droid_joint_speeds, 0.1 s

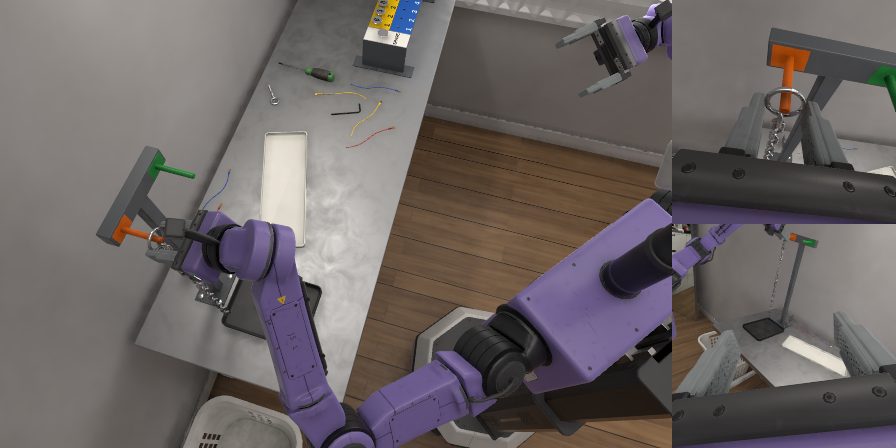R joints 144 93 65 118 9 -70 120, 394 -215 478, 15 99 -7, 91 -11 40, 94. L joints 139 84 85 98 -92 -105 -108, 497 596 513, 70 56 -45, 62 -78 0, 39. Torso joints 741. Base. Camera 109 509 1166, 36 -21 -91, -56 -83 -3

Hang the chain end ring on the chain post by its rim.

[0.00, 0.00, 0.00, 0.00, 0.00, 0.00, 0.00, 0.00, -0.07, -0.08, -0.07, -0.23, -0.13, 0.28, -0.16, 0.99, 0.000, 0.000, 0.000, 0.00]
